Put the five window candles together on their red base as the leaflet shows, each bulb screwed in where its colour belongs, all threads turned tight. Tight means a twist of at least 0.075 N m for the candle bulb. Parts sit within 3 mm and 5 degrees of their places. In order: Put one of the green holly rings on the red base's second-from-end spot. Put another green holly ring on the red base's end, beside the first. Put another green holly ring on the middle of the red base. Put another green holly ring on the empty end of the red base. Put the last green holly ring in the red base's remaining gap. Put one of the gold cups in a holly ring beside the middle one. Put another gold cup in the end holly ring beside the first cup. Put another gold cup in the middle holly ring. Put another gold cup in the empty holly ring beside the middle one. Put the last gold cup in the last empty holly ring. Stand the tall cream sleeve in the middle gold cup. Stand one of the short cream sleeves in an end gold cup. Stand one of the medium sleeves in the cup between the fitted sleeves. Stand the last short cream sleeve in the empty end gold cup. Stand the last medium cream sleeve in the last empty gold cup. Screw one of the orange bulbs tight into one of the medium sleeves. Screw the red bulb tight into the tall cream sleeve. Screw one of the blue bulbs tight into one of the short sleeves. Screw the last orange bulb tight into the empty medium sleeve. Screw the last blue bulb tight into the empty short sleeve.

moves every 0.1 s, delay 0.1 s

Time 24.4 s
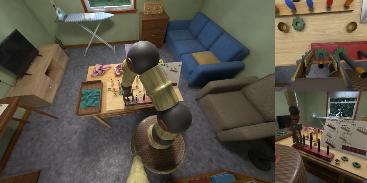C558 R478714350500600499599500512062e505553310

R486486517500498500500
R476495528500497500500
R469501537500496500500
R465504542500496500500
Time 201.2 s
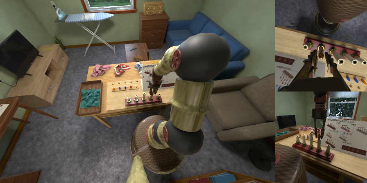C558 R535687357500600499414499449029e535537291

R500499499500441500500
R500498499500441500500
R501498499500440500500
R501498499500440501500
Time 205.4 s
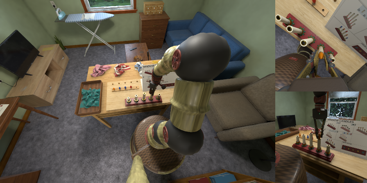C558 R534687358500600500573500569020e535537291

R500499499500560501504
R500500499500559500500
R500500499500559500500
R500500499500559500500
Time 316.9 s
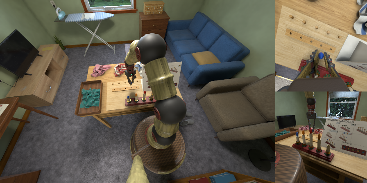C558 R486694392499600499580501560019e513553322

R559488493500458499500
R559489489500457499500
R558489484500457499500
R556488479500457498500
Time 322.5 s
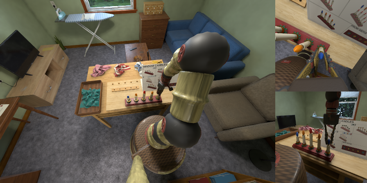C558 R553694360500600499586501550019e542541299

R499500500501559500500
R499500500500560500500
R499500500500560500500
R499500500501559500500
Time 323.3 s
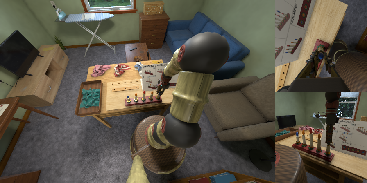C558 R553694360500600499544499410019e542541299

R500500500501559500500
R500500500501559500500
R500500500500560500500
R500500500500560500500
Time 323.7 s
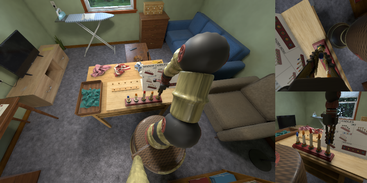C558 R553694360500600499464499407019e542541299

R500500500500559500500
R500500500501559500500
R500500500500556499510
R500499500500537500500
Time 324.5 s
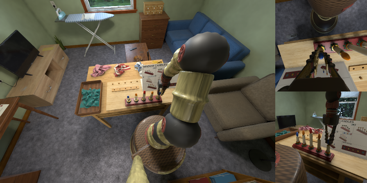C558 R553694360500600499400500495022e542541299

R500499499500496500500
R500499499500477500500
R500498499500455500500
R500498499500443500500
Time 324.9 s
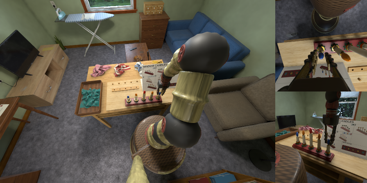C558 R553694360500600499401500484029e542541299

R500498498500441500500
R500499498500441500500
R500498499500441500500
R500498499500441500500
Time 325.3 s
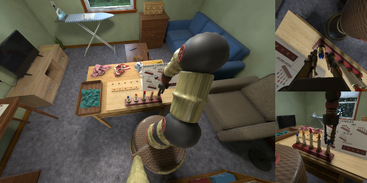C558 R554694360500600499444499417029e542541299

R499498499500441500500
R499499499500441500500
R500499499500440500500
R500499499500440500500
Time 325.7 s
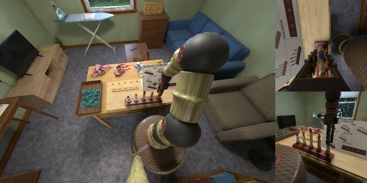C558 R553694360500600499523499403029e542541299

R500498498500441500500
R500498498500441500500
R500498499500441500500
R500499499500441500500
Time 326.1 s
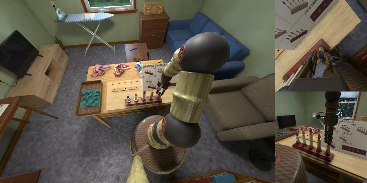C558 R553694360500600500588500452029e542541299

R500499499500441500500
R500499499500441500500
R500498499500440500500
R500498499500440500500
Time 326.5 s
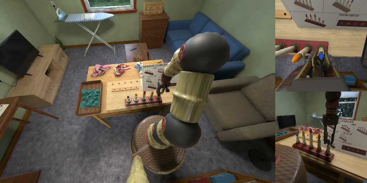C558 R553694360500600499595501533029e542541299

R500498499500441500500
R500498499500441500500
R500498499500441500500
R500499499500441500500
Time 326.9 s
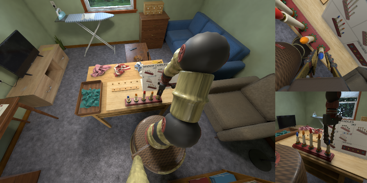C558 R553694360499600499539501592029e542541299

R499499499501444500500
R499498499501464500500
R500498498500485500500
hold
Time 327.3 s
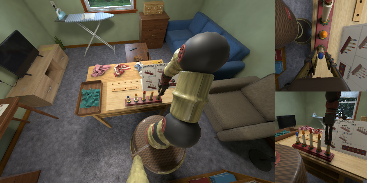C558 R553694360500600499469500595029e542541299

R500499499500500500485
hold
hold
hold
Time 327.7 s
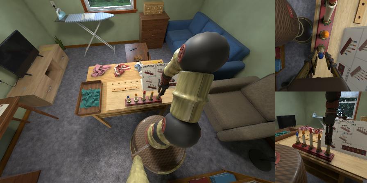C558 R553694360500600499466501594029e542541299

hold
hold
hold
hold
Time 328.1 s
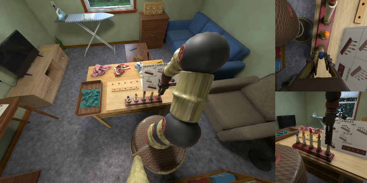C558 R553694360500600499467501594020e542541299

R500498499500504500500
R500498499500523500493
R500498499501545500500
R500498499500557499500
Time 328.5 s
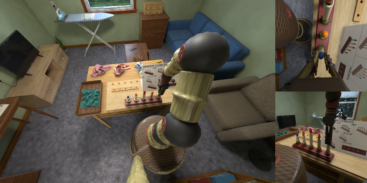C558 R553694360500600499478501598020e542541299

R500499499500559500504
R500499499500559500500
R500499499501559500500
R499499499500559500500
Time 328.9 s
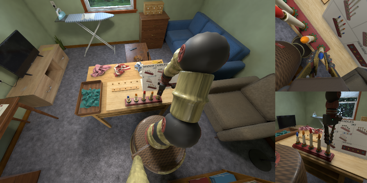C558 R554694360500600499556501583020e542541299

R499499499500559500500
R499499499500560500500
R499499499501560500500
R499499499501559500500
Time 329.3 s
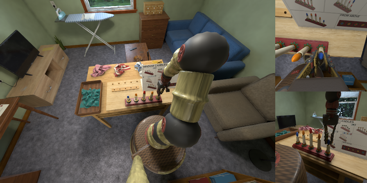C558 R553694360500600499599500515020e542541299

R499499499500559500500
R499499500500559500500
R499499499500560500500
R499499499501560500500
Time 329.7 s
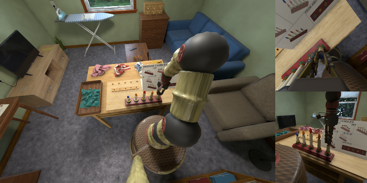C558 R553694360500600499577499437020e542541300

R499499500501559500500
R499499500500559500500
R499499500500559500500
R499499500501560500500
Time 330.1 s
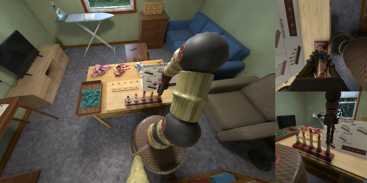C558 R553694360500600499505499400020e542541300

R500499499501560499500
R500499500500559500500
R500499500500559500500
R500499500500559500500
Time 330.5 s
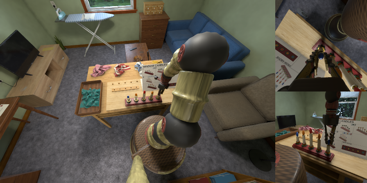C558 R554694360500600499429499429020e542541300

R500499500501556500500
R500499500501536500500
R500499500500515500500
hold
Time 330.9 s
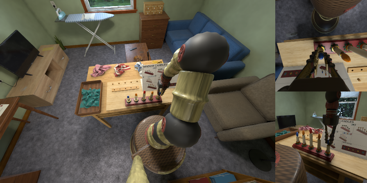C558 R553694360500600499400500493020e542541300

hold
R500499499501499500510
hold
hold
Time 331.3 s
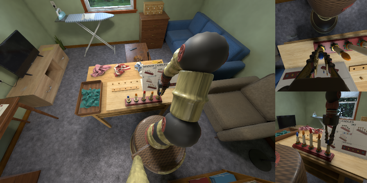C558 R553694360500600499400500496020e542541300

R500499500500500500500
hold
hold
R500498498500496500500
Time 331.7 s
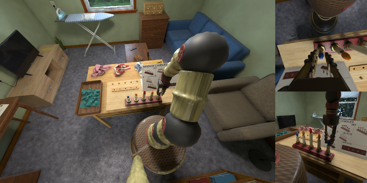C558 R553695360500600499400500496030e542541300

R500498498500477500500
R500498498500455500500
R499498499501443500500
R499498499500441500500
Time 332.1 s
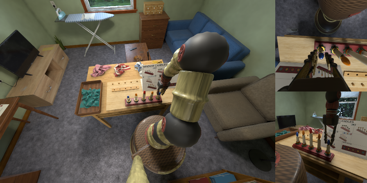C558 R554694360500600499406499466030e542541300

R500498499500441500500
R500499499500441500500
R500499499500441500500
R500499498500441500500
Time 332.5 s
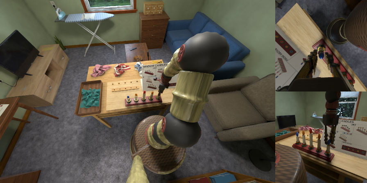C558 R553694360500600499462499407030e542541299

R500498498500441500500
R500498498500440500500
R500498499500440500500
R500499499500441500500
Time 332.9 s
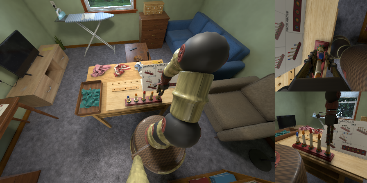C558 R553694360500600500543500410030e542541299

R500499499500441500500
R500498499500441500500
R500498499500441500500
R500498499500441500500
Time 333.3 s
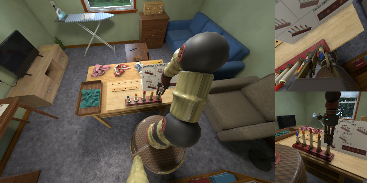C558 R553694360500600500596500471030e542541299

R500499498500440500500
R500498499500440500500
R500498499500441500500
R500498499500441500500
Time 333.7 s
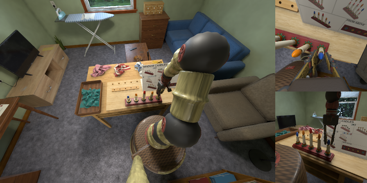C558 R553694360499600499585501552030e542541299

R499499499500441500500
R499499499500441500500
R500498499500441500500
R500498499501444500500
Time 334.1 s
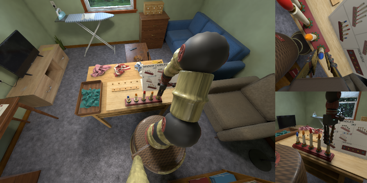C558 R553694360500600499519501598030e542541300

R500498499501464500500
R500499498500485500500
hold
R500499499500500500485
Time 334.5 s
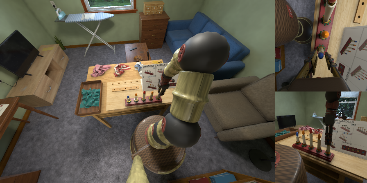C558 R553694360500600499467501594030e542541299

hold
hold
hold
hold
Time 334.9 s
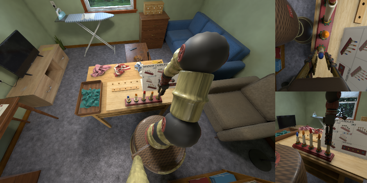C558 R553694360500600499466501594027e542541299

hold
hold
R500498499500500500493
R500498499500504500500
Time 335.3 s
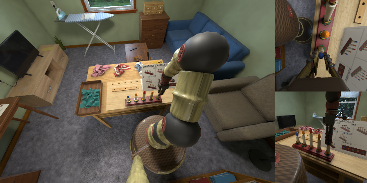C558 R553694360500600499467501594020e542541299

R500498499500523500504
R499498499501545500500
R499498499500557499500
R499498499500559500500
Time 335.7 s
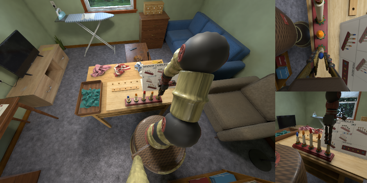C558 R553694360500600499497501600020e542541299

R499498499500559500500
R499498499501559500500
R499498499500559500500
R499498499501559500500
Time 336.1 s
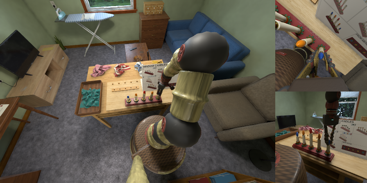C558 R553694360500600499572500570020e542541299

R499498499501560500500
R499498499501560500500
R499498500500559500500
R499498500500559500500
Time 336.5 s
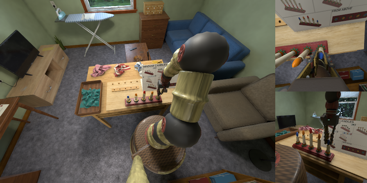C558 R553694360500600499600500494020e542541299

R499498500501559500500
R500499499501560500500
R500499499501560500500
R500499500500559500500
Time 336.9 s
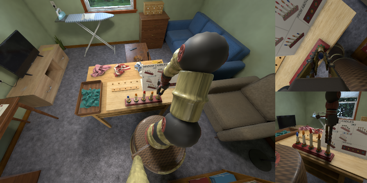C558 R553695360500600499563499422020e542541300

R499499500500559500500
R500499500501559500500
R500499499501560499500
R500499500500560500500
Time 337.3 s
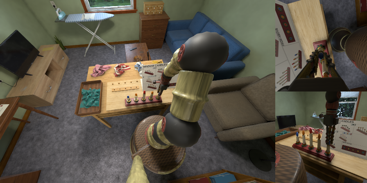C558 R553695360500600499484499401020e542541300

R500499500500559500500
R500499500501559500500
R500499499501559499500
R500499499500556500510
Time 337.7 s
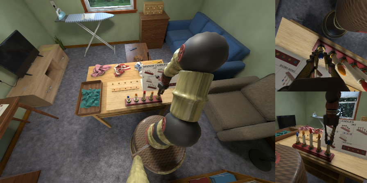C558 R553695360500600499416499445020e542541300

R500499499500536500500
R500498499500515500500
hold
hold
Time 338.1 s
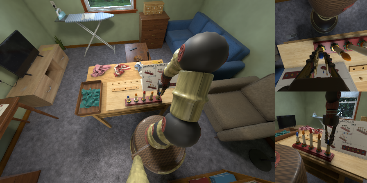C558 R553695360500600499400500495023e542541300

hold
R500499499500496500500
R500499499500477500500
R500499499500455500500
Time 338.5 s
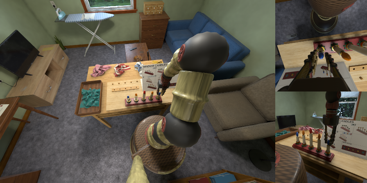C558 R553695360500600499400500494030e542541300

R500498499501443500500
R499498499501441500500
R499498498500441500500
R500499498500441500500
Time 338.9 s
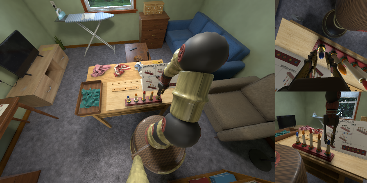C558 R553695360500600500428500431030e542541299

R500499499500441500500
R500498499500441500500
R500498498500440500500
R500498498500440500500
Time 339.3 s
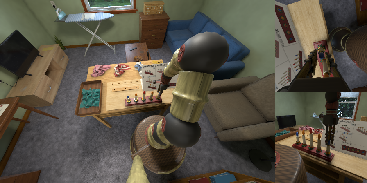C558 R553695360500600499503499400030e542541299

R500499499500441500500
R500499499500441500500
R500499499500441500500
R500498499500441500500
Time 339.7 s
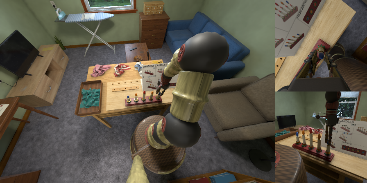C558 R553695360500600499576500435030e542541300

R500498499500441500500
R500498499500440500500
R500498499500440500500
R500498499500441500500
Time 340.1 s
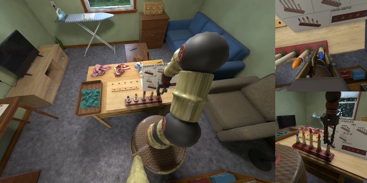C558 R553695360500600499599501513030e542541300

R500499499500441500500
R499499499500441500500
R499498499501441500500
R500498499501445500500
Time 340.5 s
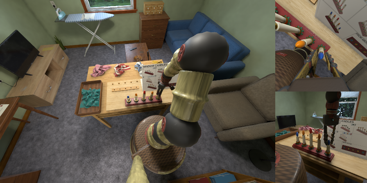C558 R553695360500600499557501582030e542541300

R500498498500464500500
R500499498500485500500
hold
R500499499500500500485
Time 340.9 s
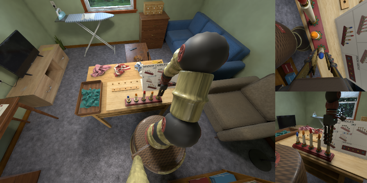C558 R553694360500600499508501600030e542541299

hold
hold
hold
hold
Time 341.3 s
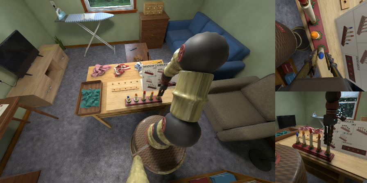C558 R553695360500600499508501600030e542541300

hold
hold
R500498499
R500498499500500500492
